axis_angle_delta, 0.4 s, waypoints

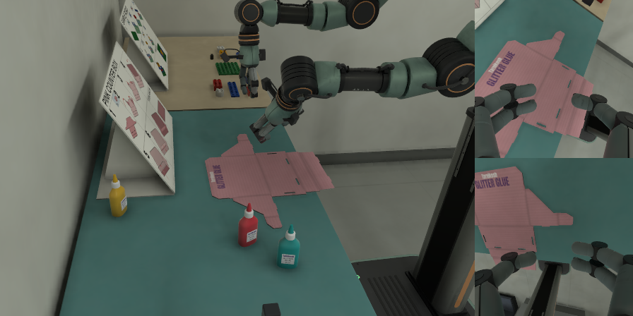R 585 -199 993, -3 21 -98, 0 -98 -21, 43, tips 0 -31 130, 12 30 131, -12 30 131. L 571 30 1004, 1 -59 -81, -90 -35 25, 43, tips 0 31 130, 12 -29 130, -12 -29 130. Base. Camera 841 962 1525, -16 -83 -53, -99 17 3

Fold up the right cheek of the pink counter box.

right position: 0.0 0.0 -7.8; gripper: 4.4; thumb: 0.0 0.0 0.0; index: 0.0 0.0 0.0; middle: 0.0 0.0 0.0
left position: 0.0 0.0 -7.9; gripper: 4.3; thumb: 0.0 0.0 0.0; index: 0.0 0.0 0.0; middle: 0.0 0.0 0.0
base: 0.0 0.0 0.0
